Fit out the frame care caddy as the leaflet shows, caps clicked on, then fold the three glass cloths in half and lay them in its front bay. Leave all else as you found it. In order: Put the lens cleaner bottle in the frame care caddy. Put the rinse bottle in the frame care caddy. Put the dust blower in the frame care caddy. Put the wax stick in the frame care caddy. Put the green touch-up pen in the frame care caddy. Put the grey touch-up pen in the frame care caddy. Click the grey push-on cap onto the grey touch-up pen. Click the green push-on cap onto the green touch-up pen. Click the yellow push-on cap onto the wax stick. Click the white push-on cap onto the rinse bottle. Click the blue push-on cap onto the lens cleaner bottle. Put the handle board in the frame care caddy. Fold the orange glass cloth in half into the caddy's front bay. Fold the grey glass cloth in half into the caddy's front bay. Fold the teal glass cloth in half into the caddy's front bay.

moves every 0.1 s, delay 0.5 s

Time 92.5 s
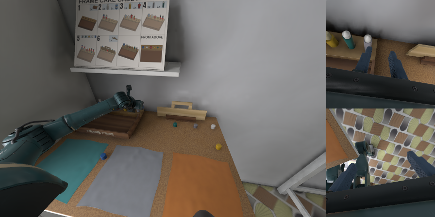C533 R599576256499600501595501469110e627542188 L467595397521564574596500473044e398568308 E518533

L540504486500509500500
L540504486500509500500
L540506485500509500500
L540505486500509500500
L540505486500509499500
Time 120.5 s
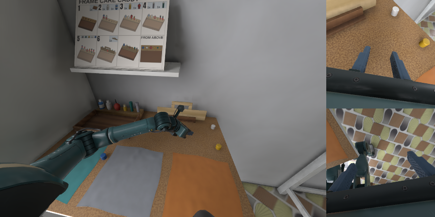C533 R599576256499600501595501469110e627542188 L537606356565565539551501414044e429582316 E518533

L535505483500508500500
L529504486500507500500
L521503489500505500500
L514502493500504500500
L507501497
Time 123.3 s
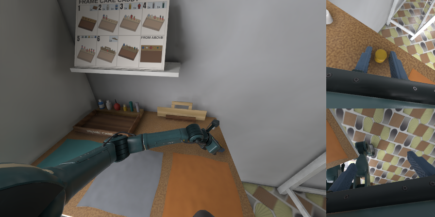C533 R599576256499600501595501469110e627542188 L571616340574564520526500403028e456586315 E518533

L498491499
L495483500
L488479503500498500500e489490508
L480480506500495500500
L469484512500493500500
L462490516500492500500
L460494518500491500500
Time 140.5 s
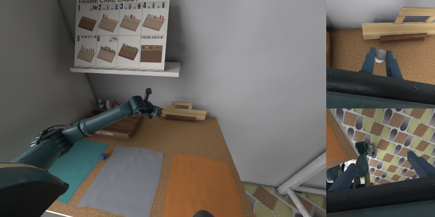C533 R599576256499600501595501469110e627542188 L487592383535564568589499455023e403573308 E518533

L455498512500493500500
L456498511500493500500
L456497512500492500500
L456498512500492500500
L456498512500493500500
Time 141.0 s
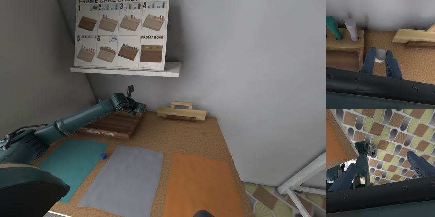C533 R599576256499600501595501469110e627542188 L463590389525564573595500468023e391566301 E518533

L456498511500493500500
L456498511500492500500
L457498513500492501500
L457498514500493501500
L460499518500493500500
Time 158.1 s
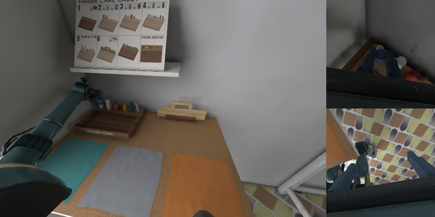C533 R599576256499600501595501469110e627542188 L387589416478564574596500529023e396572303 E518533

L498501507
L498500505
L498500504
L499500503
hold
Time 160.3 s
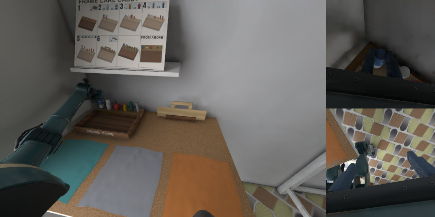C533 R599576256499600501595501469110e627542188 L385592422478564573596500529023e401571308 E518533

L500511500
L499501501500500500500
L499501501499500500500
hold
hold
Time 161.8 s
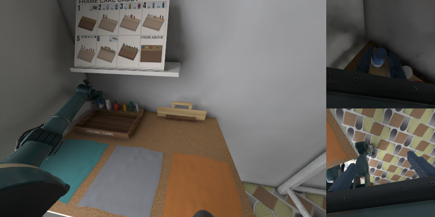C533 R599576256499600501595501469110e627542188 L385594422478564573596500529034e401572308 E518533

L511499475500502500500
L519499473500504500500
L531500475500508500500
L539500478501512500500
L543500480501514500500
L544501482500515499500
L544501483500515499500
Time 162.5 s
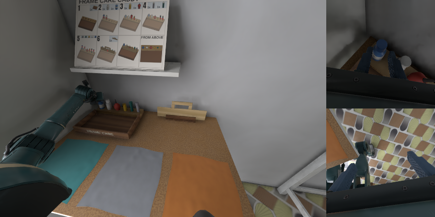C533 R599576256499600501595501469110e627542188 L389593414479564574596500528034e393574299 E518533

L543500483501515500500
L543500483501515500500
L543501483500515500500
L543501483500514500500
L542500482501514499500
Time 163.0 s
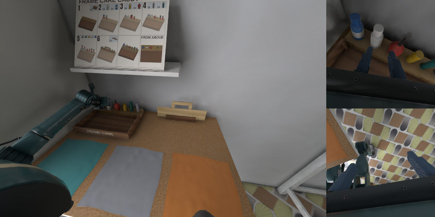C533 R599576256499600501595501469110e627542188 L410593403496563577600500505034e387575291 E518533

L542500481501514499500
L542500480501514499500
L541499480502514499500
L540499479502513498500
L541498478502513498500
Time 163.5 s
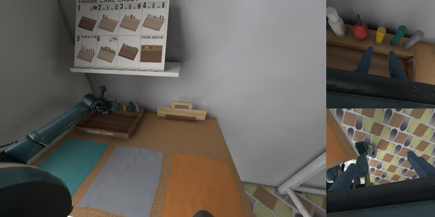C533 R599576256499600501595501469110e627542188 L433593393517562577598500479034e386576288 E518533

L541498478502513498500
L540498478502513498500
L540499478502513498500
L540499478501513498500
L540498478501512498500
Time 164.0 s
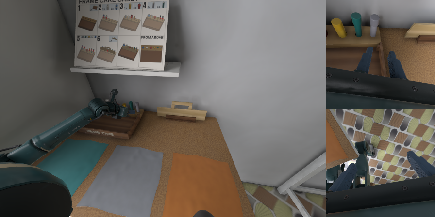C533 R599576256499600501595501469110e627542188 L458592381539558571588499453034e387579288 E518533

L539498478502512498500
L539498477502513498500
L539498477502513498500
L540498477502513498500
L540498477502513498500
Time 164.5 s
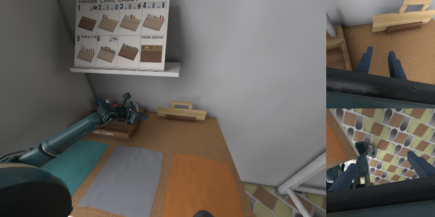C533 R599576256499600501595501469110e627542188 L480591369557555562574498433034e392584290 E518533

L538498478502512498500
L533499480502511498500
L529499483501510498500
L521499488501507499500
L513499492501504499500
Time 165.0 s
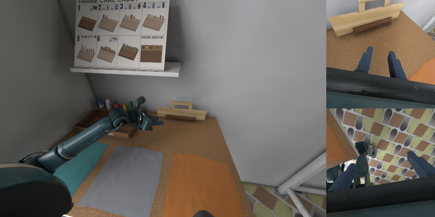C533 R599576256499600501595501469110e627542188 L499591358570550550558499419034e401589295 E518533

L506500495
L502500498500501500500
hold
hold
hold
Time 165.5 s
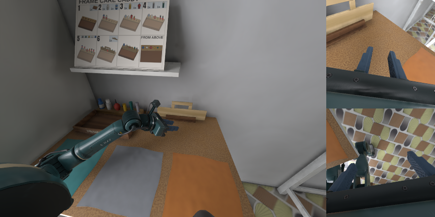C533 R599576256499600501595501469110e627542188 L514590349579547539544500410034e408593298 E518533

L502499499500501499500
L506496497501503498500
L512493492503506497500e502498504
L518490488506509496500e503496506
L523487484507512494500e505496507
L527483480508515492500e507497508
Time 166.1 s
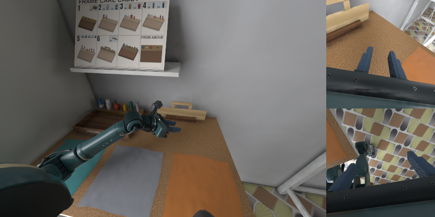C533 R599576256499600501595501469110e627542188 L516590348580547537542500409034e409593298 E518533

L529479476510516489500e508496509
L530475474512516487500e508494511
L530471473513516485500e510493512
L529468473514514484500e511492513
L526467475515512482500e512490514
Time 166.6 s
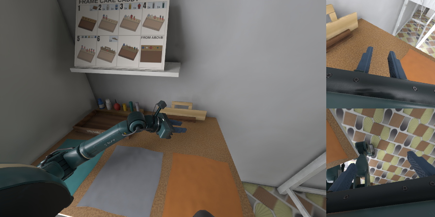C533 R599576256499600501595501469110e627542188 L525585342589537528527506404034e411592301 E518533

L523467478514508481500e512489515
L520469485514504481500e513488515
L518471490514500483500e514486515
L516475499513494485500e514485515
L514481505512489487500e514484514
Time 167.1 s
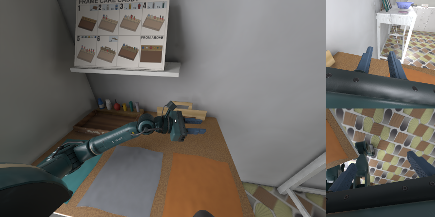C533 R599576256499600501595501469110e627542188 L541569328600508506504526404034e417588308 E518533

L511489513512485491500e514482514
L509497521512481495500e513482513
L507505527512477500500e513481513
L503512531512475505500e512479512
L499519534512473510500e512479511
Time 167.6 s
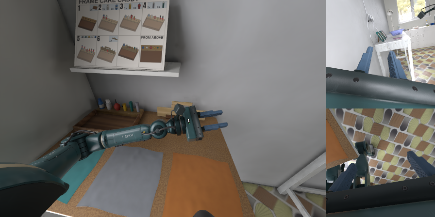C533 R599576256499600501595501469110e627542188 L551554323597475505516547413034e424580316 E518533

L495524536512473514500e512480509
L490527535512473518500e510480508
L485527534512474521500e510480507
L481527533511475523500e509481506
L479524530510477523500e508483505
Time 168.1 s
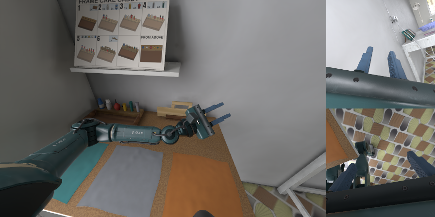C533 R599576256499600501595501469110e627542188 L555556336589470535546565439034e431569323 E518533

L477522527509479522500e507482505
L476518523508482521500e506484504
L478514519507485519500e505486503
L481511515505487516500e504490502
L484508511504490512500e504493501
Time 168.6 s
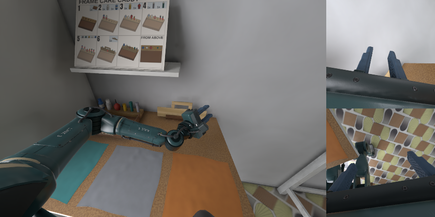C533 R599576256499600501595501469110e627542188 L547571355570488570537590479034e436559326 E518533

L488506507502493509500
L494503504501496505500
L498501502
hold
hold
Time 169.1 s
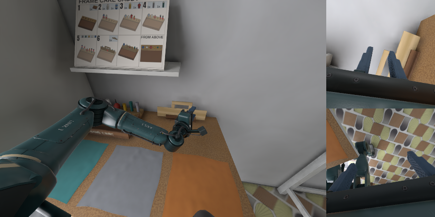C533 R599576256499600501595501469110e627542188 L535579365549499587506600498034e438552328 E518533

L500500501500500500503
L498503507500497500500
L495506515500494500500
L493509524500490500500
L491512531500487500500
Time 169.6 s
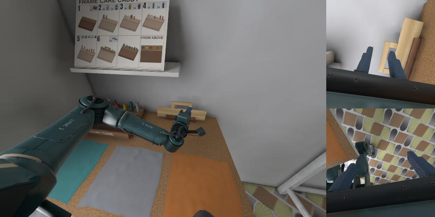C533 R599576256499600501595501469110e627542188 L533580367545500589500600500034e439552328 E518533

L490514534500486500500
L490513535500486500500
L493509531500490500500
L498504524500494500500
L500502517
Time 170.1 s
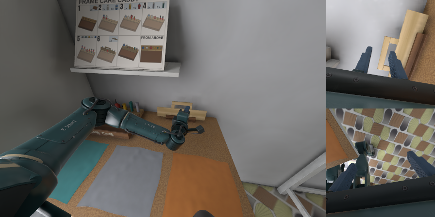C533 R599576256499600501595501469110e627542188 L530583375535500594500600500037e443555328 E518533

L501501512
L501500506
hold
hold
L501500505
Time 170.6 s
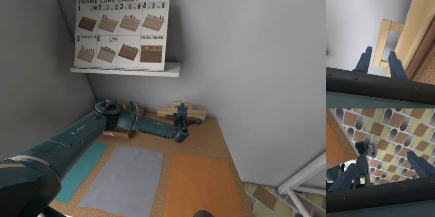C533 R599576256499600501595501469110e627542188 L527588391516500599500600500037e449559327 E518533

L501500510
L501500512
L501500511
L501499511
L502500511
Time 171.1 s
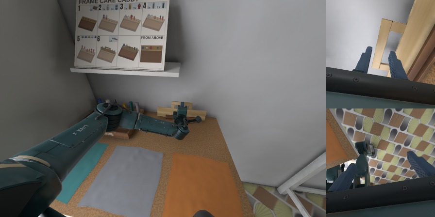C533 R599576256499600501595501469110e627542188 L527588394517500599500600500037e450559327 E518533

L502499511
L502500510
L500500507
hold
hold
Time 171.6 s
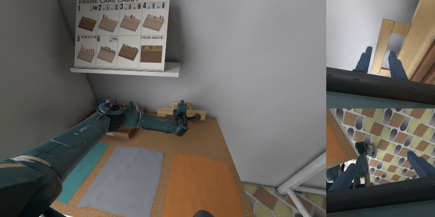C533 R599576256499600501595501469110e627542188 L528588400517500599500600500037e452559327 E518533

hold
L500500500500500500463
hold
hold
hold
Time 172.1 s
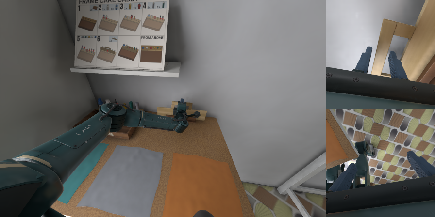C533 R599576256499600501595501469110e627542188 L528588403517500599500600500037e453559327 E518533

hold
hold
hold
hold
L500494500
L500489500
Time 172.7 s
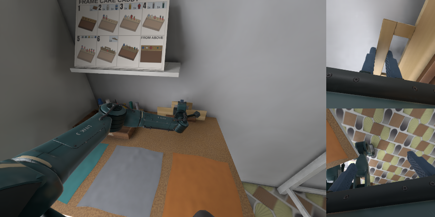C533 R599576256499600501595501469110e627542188 L528588403517500599500600500021e453559327 E518533

L500485500
L500485500
L500485500
L500486500
L500487500
L500487500
L500492500
hold
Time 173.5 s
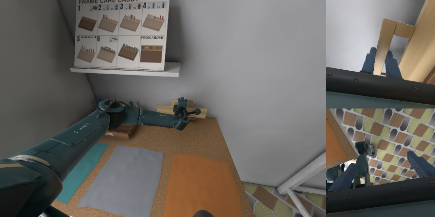C533 R599576256499600501595501469110e627542188 L528582403517500599500600500021e452555327 E518533

hold
L495499493
L490499485
L485499478
L480499474
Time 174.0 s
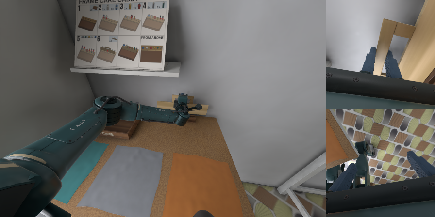C533 R599576256499600501595501469110e627542188 L528576403517500599500600500021e451553328 E518533

L476498476501499499500
L472498483e475493499
L468500493e470493497
L464500501
L462500505
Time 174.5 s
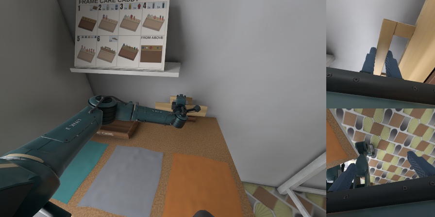C533 R599576256499600501595501469110e627542188 L523576396517500599500600500021e442552328 E518533

L463500506
L463500506
L462500506
L462500506
L462500506
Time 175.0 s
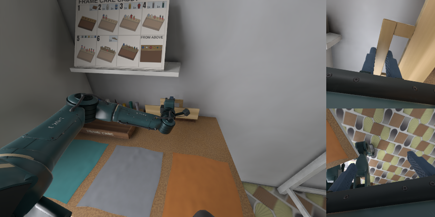C533 R599576256499600501595501469110e627542188 L507576391516499599501600500021e426549326 E518533

L462500506
L462499506
L463499506
L463500506
L462500507
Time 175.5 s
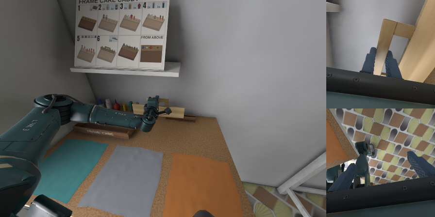C533 R599576256499600501595501469110e627542188 L486576394516499599501600500021e408547319 E518533

L462500507
L462500506e481496482
L462500506
L462499506
L462500506
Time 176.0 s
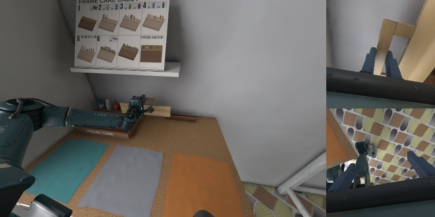C533 R599576256499600501595501469110e627542188 L466576397516499599501600501021e394547309 E518533

L462500506
L462501507
L463502509
L465503511
L469503511
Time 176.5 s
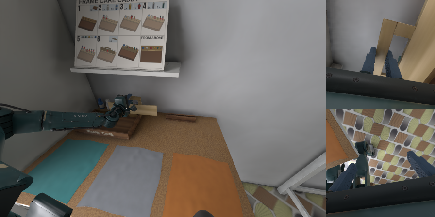C533 R599576256499600501595501469110e627542188 L445576401516499599501600501021e384546299 E518533

L474504510499499501500
L481503508
L488501506500500500500
L494500503
hold
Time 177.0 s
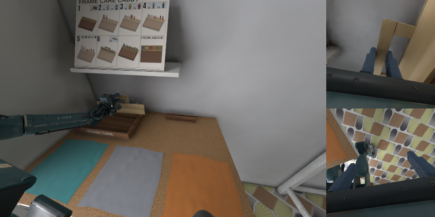C533 R599576256499600501595501469110e627542188 L425577406516499599501600501021e380546293 E518533

hold
hold
L500500500
L499500501
L498500502
